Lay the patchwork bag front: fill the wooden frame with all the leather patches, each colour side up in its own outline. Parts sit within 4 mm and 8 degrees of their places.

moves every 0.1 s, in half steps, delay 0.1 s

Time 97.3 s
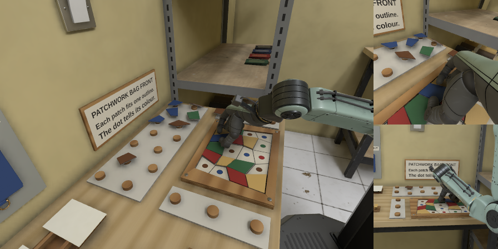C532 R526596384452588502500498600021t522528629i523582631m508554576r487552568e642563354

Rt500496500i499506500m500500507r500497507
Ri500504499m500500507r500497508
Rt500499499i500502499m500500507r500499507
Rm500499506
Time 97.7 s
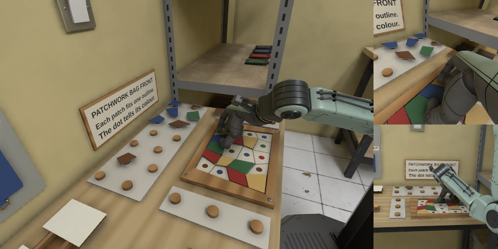C532 R526596384452588502500498600027t522524629i522587631m508554583r487548576e642563354

Rm500499505r500500503
R500496500
R500492500
R500486500
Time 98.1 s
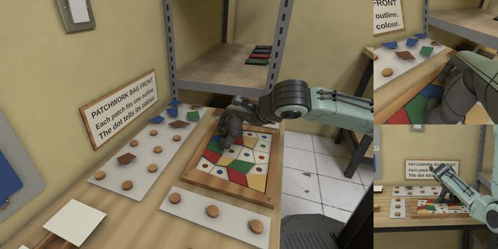C532 R526595384452588502500498600027t522525628i522588630m508553589r487548579e642563354

R497482500t500498500i500502500
R490480507498502499500
R476482515500502497500
R450486529500504493500
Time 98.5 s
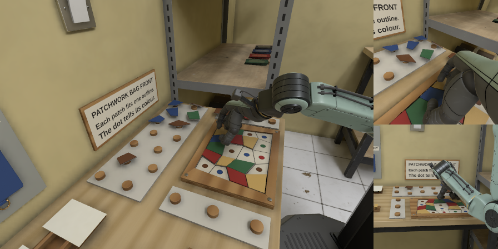C532 R525591385453588502501499600029t522523628i522590630m508553589r487548579e638563354

R426488544501508488500
R410488555500508487500
R405492558498508486500
R405494558498510486500
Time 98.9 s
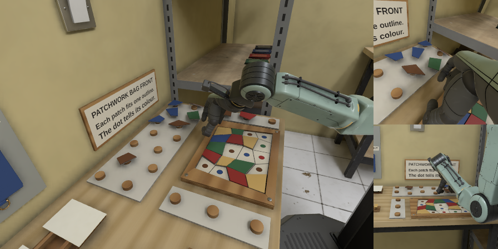C532 R508589395460592504506498600030t522523628i522590630m508553589r487548579e612561356

R408496558500510487500
R413498554500508487500
R417500549500508487500
R423502547500508490500
